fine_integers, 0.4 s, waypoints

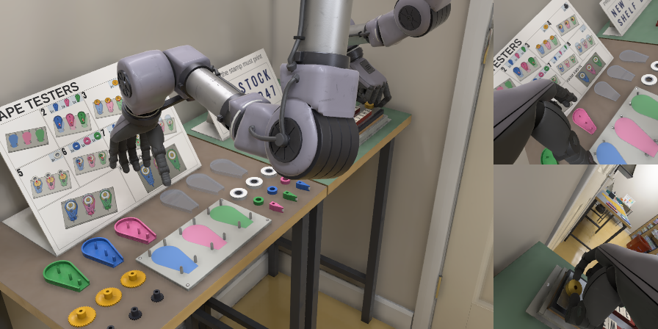R 343 -392 45, 2 0 -100, -99 -13 -2, 11, tips 15 28 107, 22 63 110, 5 45 63, -12 43 56, -28 40 51. L 339 333 167, -19 1 -98, -96 21 19, 96, tips 15 12 123, 26 -105 124, 5 -106 125, -16 -106 122, -40 -102 103. Base. Camera -419 839 708, 61 -60 -51, -71 -70 -2
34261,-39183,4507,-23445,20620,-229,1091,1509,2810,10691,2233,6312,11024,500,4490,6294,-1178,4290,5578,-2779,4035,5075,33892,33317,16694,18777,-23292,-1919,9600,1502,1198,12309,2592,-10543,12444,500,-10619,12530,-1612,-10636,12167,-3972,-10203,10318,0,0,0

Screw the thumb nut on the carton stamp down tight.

34204,-39031,4508,-23450,20635,-139,740,1570,2960,10689,2233,6061,10927,500,4442,6334,-1167,4294,5570,-2758,4042,5068,33833,33402,16714,18772,-23287,-1933,9600,1501,1197,12309,2592,-10542,12444,500,-10619,12530,-1612,-10636,12167,-3972,-10202,10318,-10,2,2
